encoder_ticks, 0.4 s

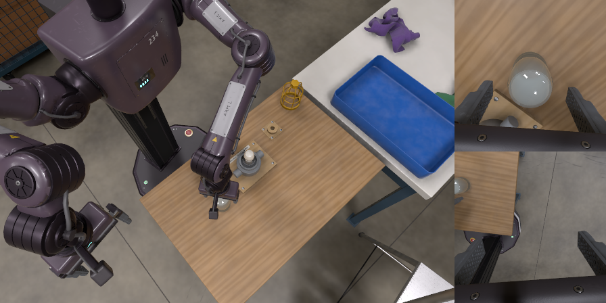R joints 3 145 7 105 -81 56 112, 383 -394 470, 0 0 -100, 0 -100 0, 110. L joints 93 -12 -111 71 -70 9 109, 437 -121 113, 0 0 -100, -91 -42 0, 86. Torso joints 782. Base. Camera 637 -293 1095, -26 29 -92, 80 60 -4
2086,3703,2130,3241,1127,2684,3320,110,3102,1912,787,2857,1249,2153,3286,86,782,0,0,2048

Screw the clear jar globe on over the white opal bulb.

2086,3703,2130,3242,1127,2684,3320,110,3046,1896,749,2813,1286,2125,3265,86,782,0,0,2048
